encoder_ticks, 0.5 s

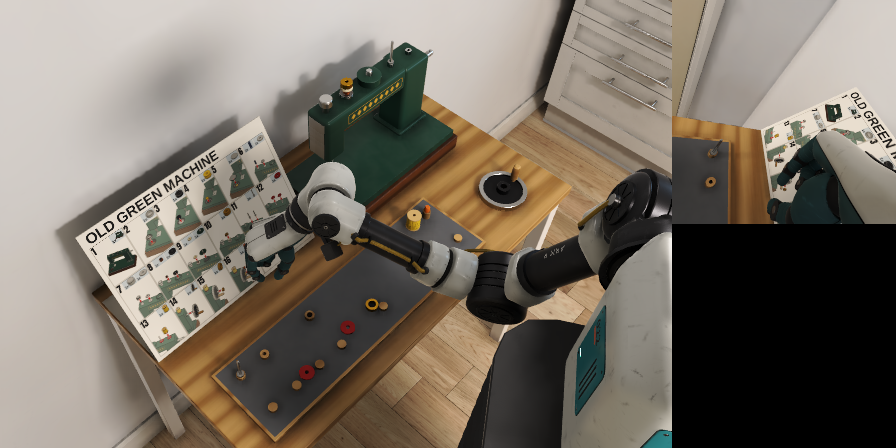R joints 19 11 98 28 -79 -22, 538 -235 186, 6 4 -100, 89 44 7, 7, tips 15 31 125, 16 62 125, 7 43 74, -10 40 66, -22 39 59. Torso joints 427. Base. Camera 261 391 1222, 15 -59 -80, -97 -24 0
2266,2169,3159,2365,1152,1795,7,15,31,125,16,62,125,7,43,74,-10,40,66,-22,39,59,427,0,0,2048

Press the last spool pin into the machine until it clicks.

2348,2028,2952,2361,1181,1531,6,15,31,125,15,63,125,7,43,74,-10,40,66,-21,39,59,427,0,0,2048
